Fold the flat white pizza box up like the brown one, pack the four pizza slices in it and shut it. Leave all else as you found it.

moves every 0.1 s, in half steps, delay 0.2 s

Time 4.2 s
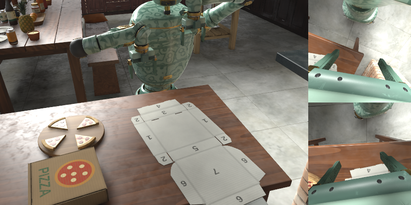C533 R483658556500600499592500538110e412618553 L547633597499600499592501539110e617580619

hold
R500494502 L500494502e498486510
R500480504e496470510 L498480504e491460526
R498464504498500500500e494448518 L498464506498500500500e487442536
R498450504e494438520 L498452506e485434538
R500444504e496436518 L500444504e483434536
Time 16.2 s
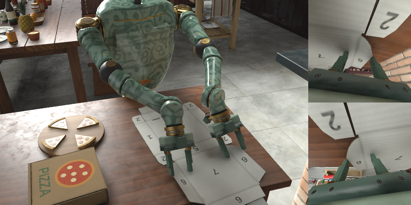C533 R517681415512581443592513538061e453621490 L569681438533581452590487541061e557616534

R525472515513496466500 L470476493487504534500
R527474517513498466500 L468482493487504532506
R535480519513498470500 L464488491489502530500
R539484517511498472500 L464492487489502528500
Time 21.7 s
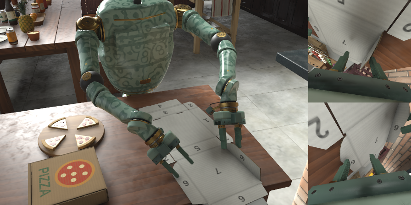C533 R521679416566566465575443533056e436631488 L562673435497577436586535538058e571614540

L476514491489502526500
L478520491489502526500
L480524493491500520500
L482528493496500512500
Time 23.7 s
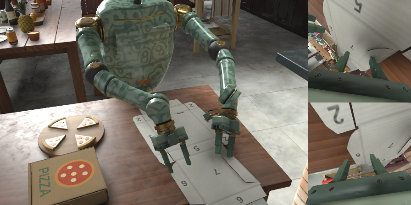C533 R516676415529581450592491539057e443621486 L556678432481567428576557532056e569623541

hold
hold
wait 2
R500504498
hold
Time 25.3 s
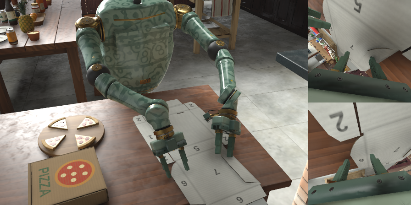C533 R515683414529581449592491538057e445624488 L556678432481567428576557532055e569623541

R526508509
R526508509502500500500
R520506505498498508500
R518502507495498516500
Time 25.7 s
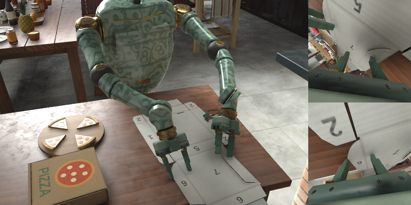C533 R517683415526581448593494537059e448624489 L556678432481567428576556532056e569623541

R520498507493498518500
R520498507493498518500
R520498507495496516500
R522496509498496510500
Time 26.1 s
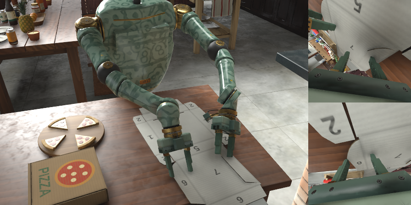C533 R517682415512581442592512536059e456623492 L556678432482567428576556533056e569623541

R524492509502498494500
R524484509509498480500
R524476509511496472500
R526474509513496468500e455490478
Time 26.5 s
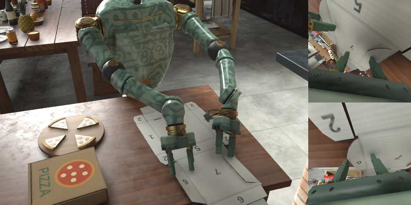C533 R518680416515581444593508536060e456622491 L557678432482567428576556533056e569623541

R526476511513496468500e461490483
R508480500511500472500e460498486
R512482502511500474500
R520488507509500478500
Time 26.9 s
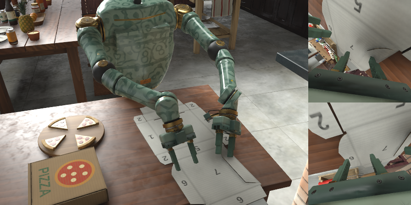C533 R523675418532581451592487538057e447620488 L556678432481566428576557532055e568623541

R524492507509500476500
R522496505511500474500
R522498505511500472500 L494520504
R522506507511500472500 L492518504
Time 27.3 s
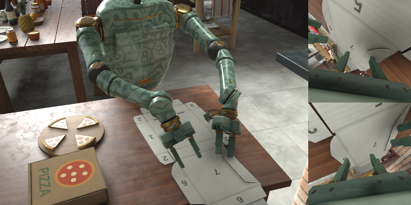C533 R527673419547577457587467536057e444622487 L556678432481567428576557532056e569623541

R518512507511500472500 L492516502
R514516505511500476500 L492514502
R514522503507500482500
R516526505504500488500
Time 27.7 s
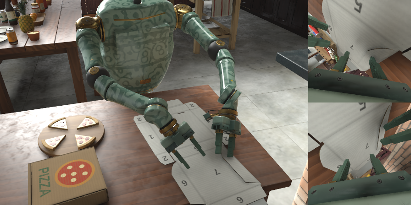C533 R531675421562570463579447532057e443627488 L556678432481567428576556533056e569623541

R510520502
R502514500
hold
hold
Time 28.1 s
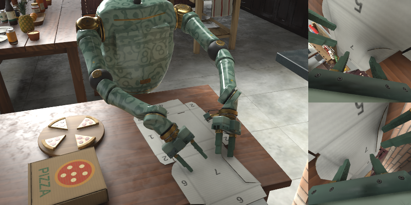C533 R533679422565567464576443531056e445630490 L556678432481567428576556533057e568623541

hold
R490490496498500510500
R478474491493500520500
R469474485489500524500
R465488485489500526500
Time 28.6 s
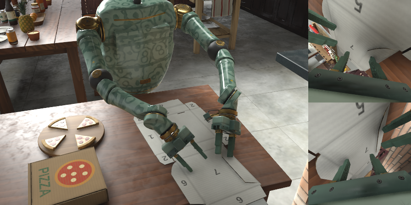C533 R531677421562569463579447532057e443627489 L556678432481567428576557532056e569623541

R463500485489500530500
R461508483489500532500
R459512482489500532500e502480494
R461510483489500530500
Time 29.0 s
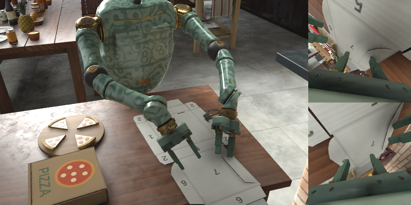C533 R523675418546577456588468536057e442623487 L556678432481567428576557532056e569623541

R467516485491500524500 L496516504
R478524491493500516500 L496518504
R490536496496500510500 L494522504
R500542500 L494526504
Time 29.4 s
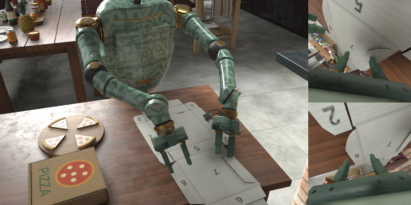C533 R515677414531581450592488537057e442621486 L556678432481567428576557532056e569623541

R514530505
R528514509
R532508509
R532508509
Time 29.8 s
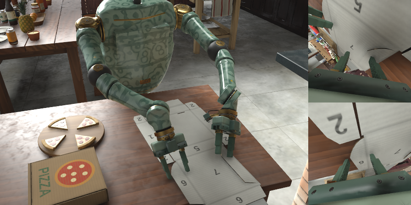C533 R516683415527581448593493537058e447624489 L556678432481566427576556532056e568624541

R530508509
hold
hold
R526502509502496496500
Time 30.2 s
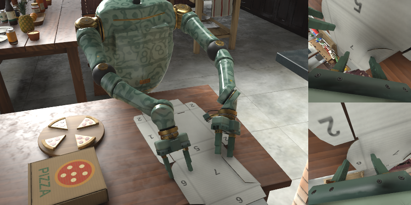C533 R517683415525581447593495536061e450624490 L556678432482566428576556532056e568624541

R528498511502496498506
R526494511502496500500
R524490509 L488526504502502506500
R524488509
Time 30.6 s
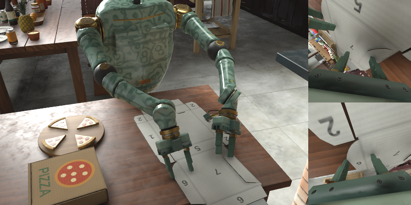C533 R518683416523581447593498536062e451623490 L557678432482567428576556533056e569623541

R524484511504498492500
R524484511504496488500
R524482511505496486500
R524482509507498484500
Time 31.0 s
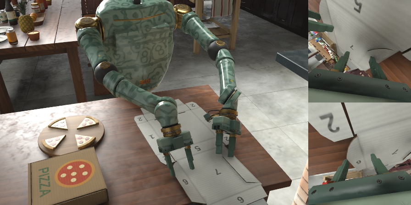C533 R519680416524581447593497537061e450622489 L557678432482566427576556532056e569623541

R524482509509498482500
R524482509509498482500
R524484509507498482500
R528488511507498480500
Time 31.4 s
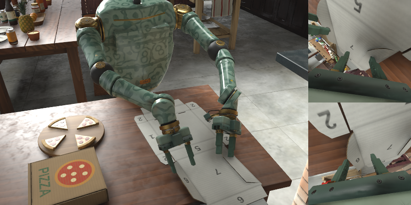C533 R520676416530581450592488536060e446621488 L557678432482566427576556532056e569623541

R532490513509498478500
R536494513511498474500
R534498511513498472500
R530500509513498472500 L488524504
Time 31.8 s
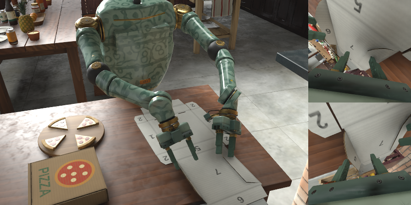C533 R525673419543578454589472536059e444622487 L557678432482566427576556532056e569624541

R530506509511500470500e494514504 L488522504
R528514509511500470500e496518506 L488520502
R524522509511498472500e500526508 L488518502
R520528507509498480500 L490516504
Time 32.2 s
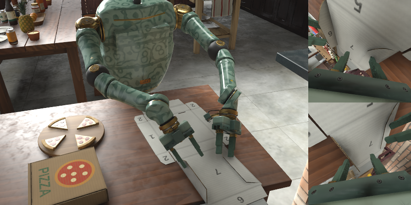C533 R530673420558571460582453533058e443625488 L557678432482566427576556532056e568623541

R516530505506500488500
R510524502 L490514504
R504518500502500496500 L488512502
hold
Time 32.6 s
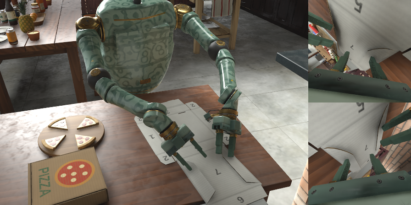C533 R532678421564567463577444531057e444629490 L557678432482566427576556532057e569623541

R502510500
hold
hold
R496480498500500506500 L498484504506504498500
R486454493495500514500 L510458504508506490500
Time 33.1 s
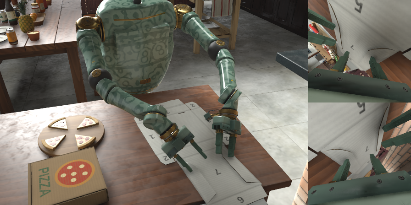C533 R533678421565567463576443531057e444629490 L557678432482566428576556532057e569623541

R468448487491500518500 L534448511509504482500
R454460490493498522500 L543460524511502478500
R452472506499496522500 L533472539517504485500e536458513
R455480526507494520500 L516482553520506491500e539460519
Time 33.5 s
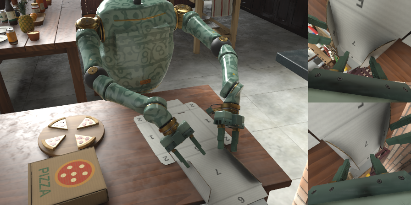C533 R526669419555573460583456534057e439623486 L562669434488573433583544533057e574615542

R452488546513492521500 L503488568524506495500e541466526
R448492560515492523500 L495494580526506497500e541470528
R447506574517492523500 L489506590528508497500e539474527
R449516584519492523500 L480516595530506497500
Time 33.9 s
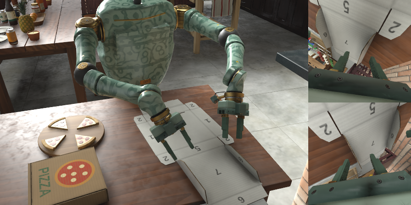C533 R517666426546583467587466535057e429618483 L564666446490583445587535536057e584607548

R449520588521494523500 L476520597530506497500
R449522590521494523500 L476520599530506497500
R449522590521494523500e468486499 L476522601530506497500
R447520590521494523500 L476522599530506497500
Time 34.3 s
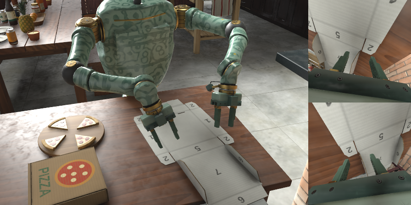C533 R504670446530594482591477535057e420617483 L559670469490594466590523538057e591603554

R447518588521494523500 L476520599530506497500
R449520586519494521500 L476518597530506499500e510484512
R457516574517494519500 L481514581526504499500
R468510557513496515500 L486510562520504499500
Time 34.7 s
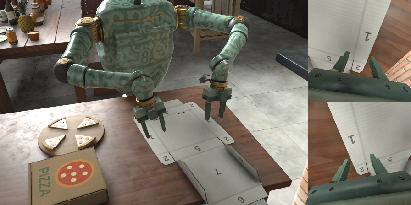C533 R493675465515599497592487536057e414614483 L554674491491599488592513538057e594600558

R483506531508498508500 L493506536
R494502510504498504500 L498502512504500500500
hold
R500500502
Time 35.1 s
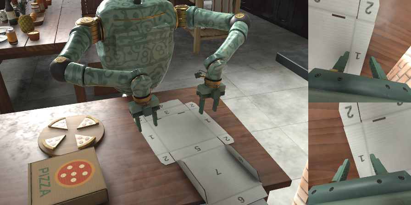C533 R488676472508600503592492537057e412613483 L553676499492600496592509537057e595599559

hold
hold
hold
R502498504
hold
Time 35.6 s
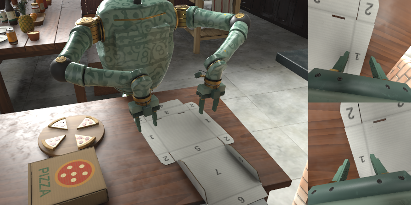C533 R488676472508600503592492538057e413613483 L553676499492600497592509537057e595599558

hold
hold
R500522500 L496522500
R502542498 L494544500
R502544498 L496546500
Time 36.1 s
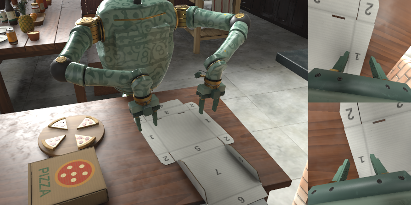C533 R489676473508600503592492538057e413614483 L552676499492600497592509537057e594600558

R502536502 L500536500
R500520502 L498520502
hold
hold
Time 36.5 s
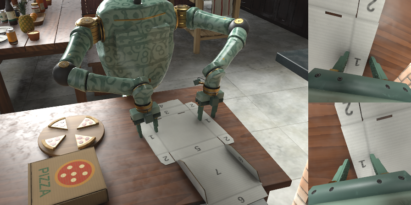C533 R489685472508600503592492538057e414618484 L552684499492600496592509538057e593604557

R508504504 L490506498
R518506509 L482506495
R522506511 L476504493
R520504509 L478504493500500502500
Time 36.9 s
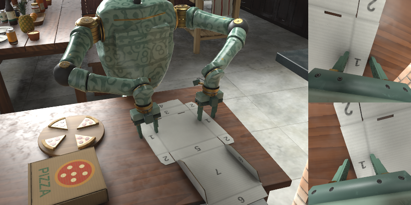C533 R490685473507600502592493537059e416618484 L551685498493600497592507538059e592604556

R516502507498498504500 L484500493502500494500
R516500507495498514500 L484496493507500486500
R516496509493498518500 L484496493507500482500
R516496509493498516500 L482496495507502484500
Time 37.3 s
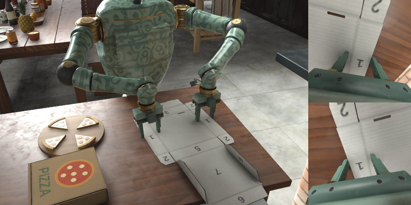C533 R491685473501600500593500538061e421616483 L550684498500600500592500538061e588602551

R516498509498498510506 L484498495504502490506
hold
R510504506504498488500 L488504498496502512500
R504506504509498478500 L494508500491502522500
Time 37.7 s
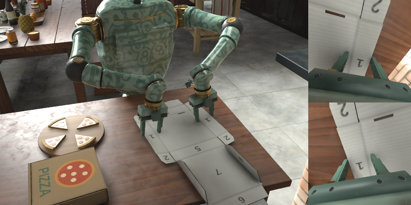C533 R491684473488599495592513537061e427614483 L549683498513599505591487538060e583599547

R496506502509500480500 L502506504493502520500
R488504498506500488500 L510504506495500514500
R490502498507500486500 L508504506495500514500
R494502500507500484500 L504504504495500514500
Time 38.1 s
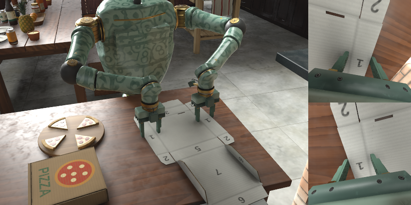C533 R490685473501600500592499538057e419617483 L551684498499600499592501538057e590602553

R502502502504500490500 L498504500496500510500
R506506504 L492504498
R516506509 L484504493
R522506511 L476504491
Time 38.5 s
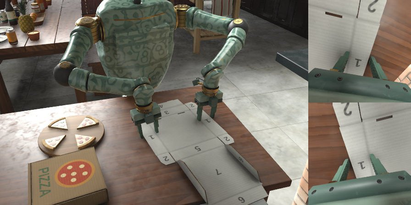C533 R490685473508600503592492538058e415618484 L551684498492600496592508538058e593604556

R518506509 L482504493
hold
R516504509
hold
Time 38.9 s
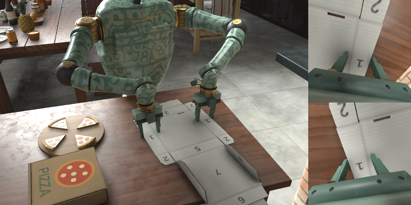C533 R491685473505600502593495538062e417618483 L549685498495600497592506538061e591604554

R516504509504498492505 L486502495500500504506
L486500495504500494500
L486496493509502482500
L484494493511502476500
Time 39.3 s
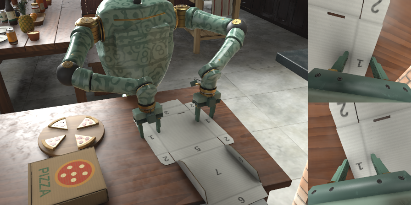C533 R491685473505600502593495538061e417618483 L549685498496600498592504538060e590603553

L484494493509502478500
L482490493
L480486493498500506500
L480480493493500518500
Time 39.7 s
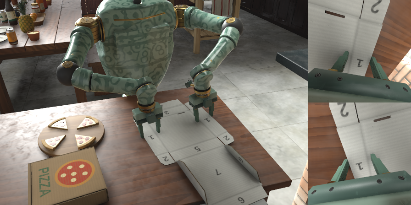C533 R491685473505600502592495538061e417618483 L549683498514599506591484538060e582599546

R516504509 L478476493489500524500
R514504507 L474476491489500528500
R512504506 L472476491489502530500
R510504504 L470476491489502530500
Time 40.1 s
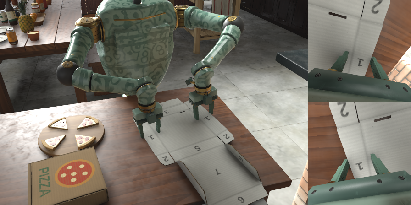C533 R491685473505600502592495538061e417618483 L548679497505600502592494539062e587598550

R508504504 L472478491489500530500
R506504504502500494500 L466484489489500528500
R504504502 L460488487491500528500
L457492484489500530500
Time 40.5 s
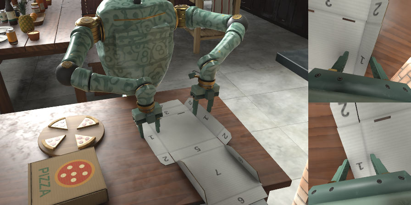C533 R491685473506600502592494538059e416618484 L545673496487599494592514538060e593600556

R504504502 L457500484489500532500
L456510486489500534500
L458518486489500534500e509542514
R504506502502500498510 L464526489489500532500
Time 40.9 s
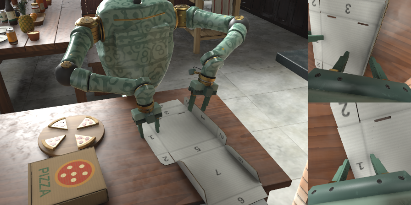C533 R490685473507600502592492538057e416618484 L536669492466593485586537535056e595604558

L474530493491500528500
R500506502502500498494 L480522493493500522500
L484518495495500514500
L484522497
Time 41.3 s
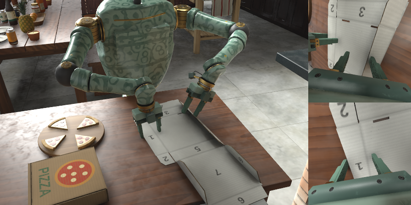C533 R491685473507600502592493538065e416618484 L531673490451584479578554532056e596612561

L484524497
R506506504 L484524497
R508506504 L484526497
hold
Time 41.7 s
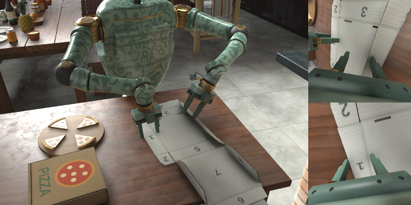C533 R490685473507600502592493538058e416618484 L531673490449583478577556532057e596613562

hold
hold
hold
hold
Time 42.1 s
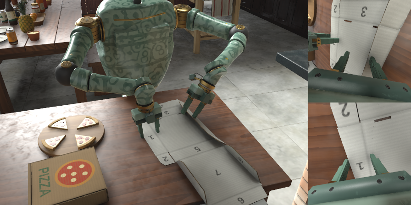C533 R490685473507600502592493538058e416618484 L530673490449583478577555532056e596613561

hold
hold
R516504509
R522504511502500498500
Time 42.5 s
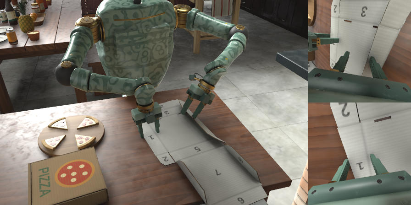C533 R490685473507600502592493538058e416618484 L530673490449583478577555532056e596613561

R524502511498500508500
R522498513495500518500 L486520497
R522494513493498522500
R522494513493498522506
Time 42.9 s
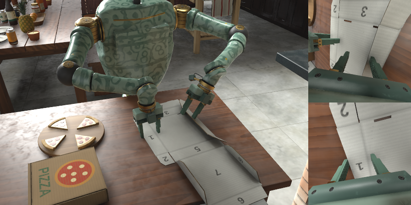C533 R491685473497600498593504537061e422616483 L530674490450584479577555532057e596613561

R522492513
R524488513504498494500
R522480511507498482500
R522474509509498476500
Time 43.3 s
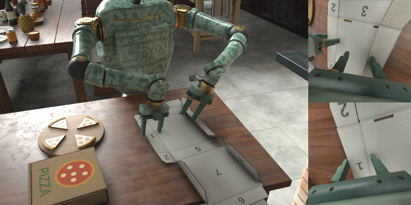C533 R492683474486599494592515537062e429613482 L531674490450584479578554532058e596613561

R524474511511500472500
R524476509513500470500
R524478511513498470500
R524480511511498472500
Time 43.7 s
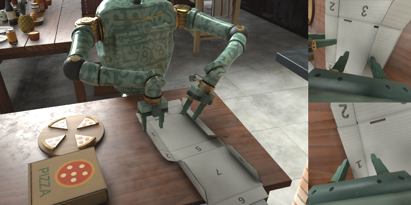C533 R494678475500600500593501537061e422613482 L531674490450584479577555532058e596613561

R528484511511500472500
R534488513511500472500
R535488515511500474500
R533488515513500472500
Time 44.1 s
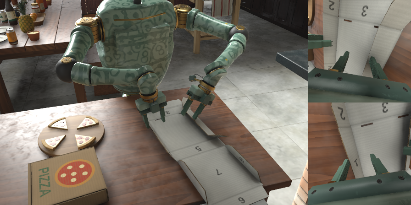C533 R499674476518598507591481537059e416615483 L531674490449584478577555532057e596614561

R537494515513498470500
R537500517513500468500
R533508515513500470500
R528514511511500474500
